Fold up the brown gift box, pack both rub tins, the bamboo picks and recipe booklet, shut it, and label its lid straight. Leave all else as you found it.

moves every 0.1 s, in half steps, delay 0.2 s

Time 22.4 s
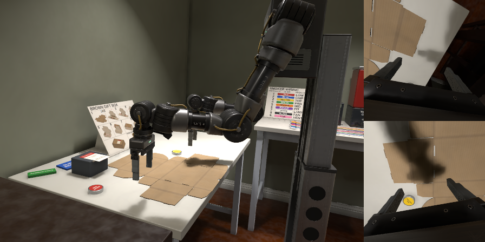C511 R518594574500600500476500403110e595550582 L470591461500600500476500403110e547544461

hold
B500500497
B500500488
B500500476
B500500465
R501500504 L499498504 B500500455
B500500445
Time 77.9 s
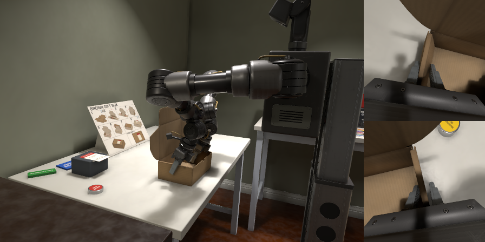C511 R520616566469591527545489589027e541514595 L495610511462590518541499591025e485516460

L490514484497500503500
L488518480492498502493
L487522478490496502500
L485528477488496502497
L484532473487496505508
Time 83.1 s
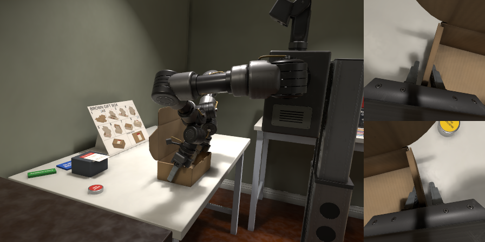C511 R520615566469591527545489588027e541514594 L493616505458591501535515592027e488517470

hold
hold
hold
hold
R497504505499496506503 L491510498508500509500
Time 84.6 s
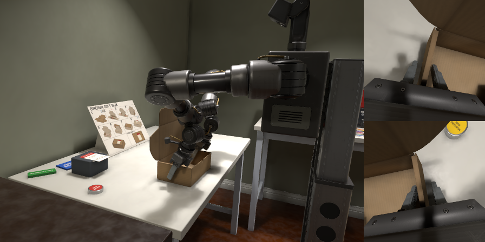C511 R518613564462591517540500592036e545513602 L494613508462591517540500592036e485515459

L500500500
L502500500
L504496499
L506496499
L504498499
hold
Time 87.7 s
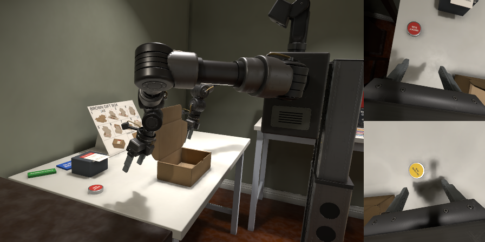C511 R508601607476597506535503594086e569501630 L454594480463591519544499590077e484501413

R480502492 L407526505498498500504
L408522509
L414522510
L446514507
hold
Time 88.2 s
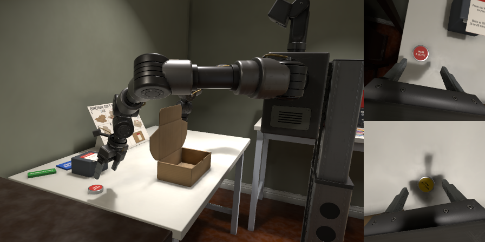C511 R496604606481598509543500590086e557504620 L428602481464592518543499590086e482507423

hold
R502498498 L502498502
hold
hold
hold
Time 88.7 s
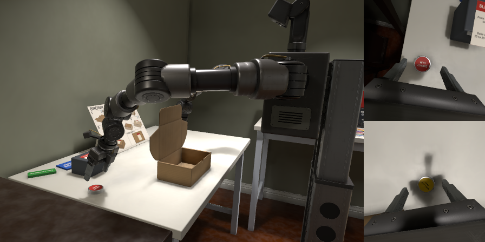C511 R495604606481598509543500590086e557504620 L421603481463591518543500590086e481509428

hold
R510530498 L503532497
R518560496 L503560497498498500500
R514564497 L500564498
R502550500 L495548503
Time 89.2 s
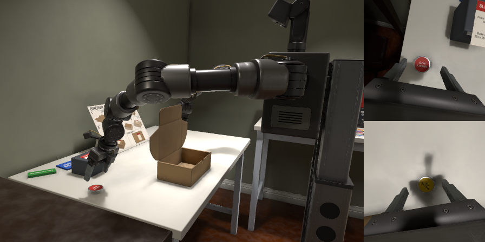C511 R496606605481598509543500590086e557506620 L421606482463591518543500590086e481511428

R500536500 L494534501
R500524500 L497522503
R500512500500498500500e497504495 L500512500
Re497498497 L500504500
hold
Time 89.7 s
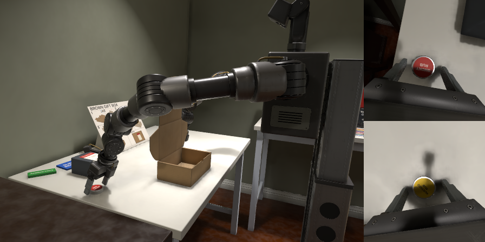C511 R498619605481598509543500590086e557515618 L420618482463592517542500591086e482520433

hold
R500500500500500500460 L500498500500500500460
R500500500500500500460 L500498500500500500460
R502500500500500500460 L500500500500500500460
R500498500500500500460 L500500500500500500460
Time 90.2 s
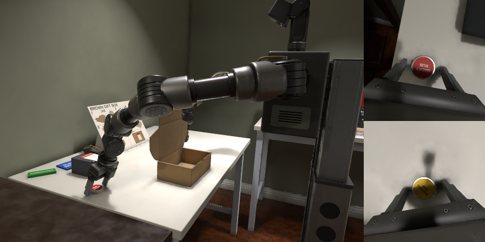C511 R497619605481598509542500591083e556515618 L420619482463591516542501591086e482520434

R500498500500500500460 L500500500500500500460
R500500500500500500490 L500500500500500500490
R500500500500500500490 L500500500500500500490
R500500500500500500490 L500500500500500500490
hold
hold
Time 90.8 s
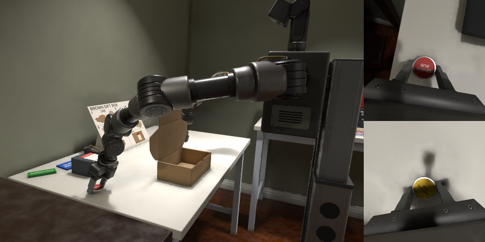C511 R497619605481598509542500591056e556515618 L420619482463591516542501591056e482520434

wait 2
R504460501498502500500 L510458498500502500500
R510422500498504498500 L522422499500506502500
R538418498491514496500 L553422499500512502500
R571438495482524492500 L586448500500520502500
R583450488479532488500e554466550 L600462508500524502500e504456444
R582452481481534488500 L601466513500526500500
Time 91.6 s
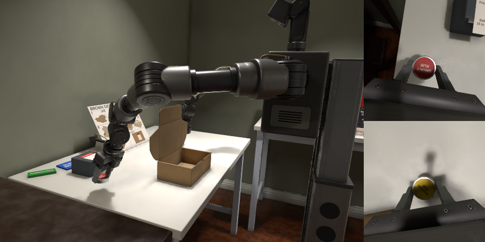C511 R503606605484599505549503587056e560507622 L428606482463591519548501588056e482511426

R580452471485536487500 L599466514498530500500
R578452465489536486500 L599466512498532500500
R578450465493538487500 L599466514500532500500
R578450465495538487500e525468513 L600466518500534500500
R576452465500536490500e521464510 L599468524498538500500
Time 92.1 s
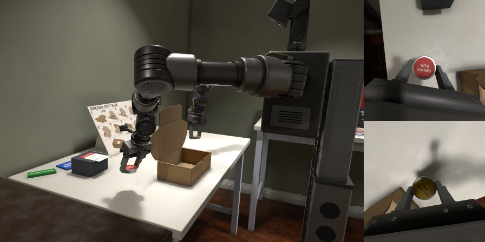C511 R524593598494600495575508566056e573499633 L455597485468590528569503572056e483502414

R574452462502534491500e513462503 L597470533498542500500
R570454455505532495500e498446488 L592478550498542498500
R562458454507528494500e485444479 L585486564498540498500
R538474469505518497500 L575494574500538498500
L569498584500536498500
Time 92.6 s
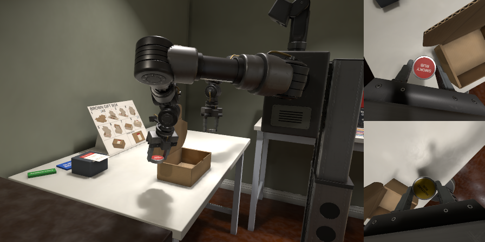C511 R544580588498600498592502539056e578488635 L481589494479591536590504543056e483496414

L562502589500534498500e493498591
L559504594500532498500
L554504593500530498500
L554504591500530498500
L550504590500528498500
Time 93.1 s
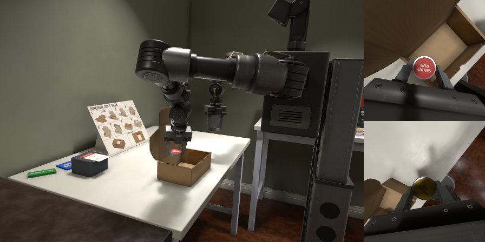C511 R547578585500600500594500534056e576484633 L498589518493591540599503512056e481496437

L547504594502526498500
L543506595502524498500e521510588
L536506591500522498500e526504586
L520504557500514498500
L506502519
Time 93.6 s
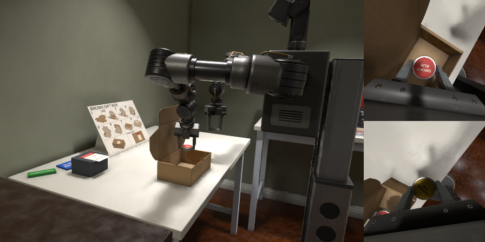C511 R547578585500600500594500534056e576484633 L511591543505592540599501487056e485499462

R500496498
hold
hold
hold
L500538502
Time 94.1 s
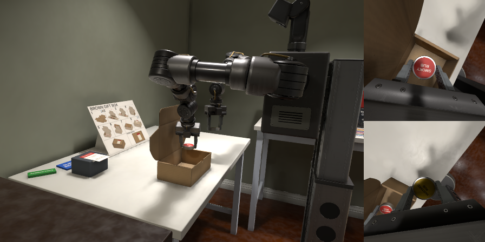C511 R547578585500600500594500534056e576484633 L512591548507591540599500483056e487499469

L500574500
L500590498
L500584498
L502570498
L502552500
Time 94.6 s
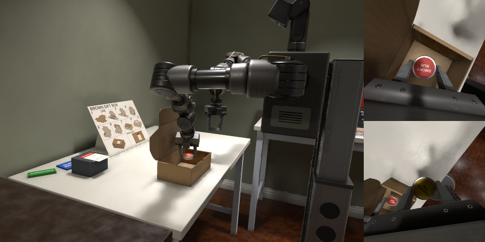C511 R547578585500600500594500534056e576484633 L512606548507592539599500483056e488509470

L500536500
L500528498
hold
L500504500500502500516
hold
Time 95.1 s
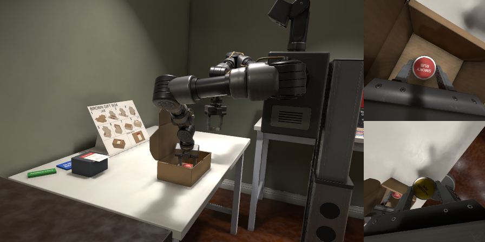C511 R547578585500600500594500534056e576484633 L512618548507592540599500483056e489520471

L500502500500500500500
hold
hold
hold
hold
hold
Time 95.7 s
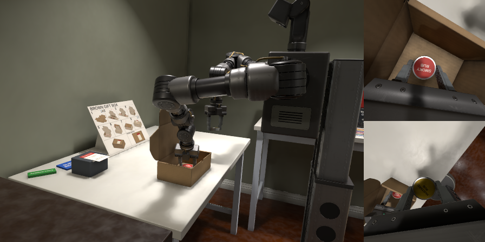C511 R547578585500600500594500534056e576484633 L512618548507592540598500483061e489520471

hold
hold
L500456500
R497502495 L500414500e489430494
R473510469504506501500 L498396490500492500500e487418486
R449520443509512502500 L495404477497482497497e487426476
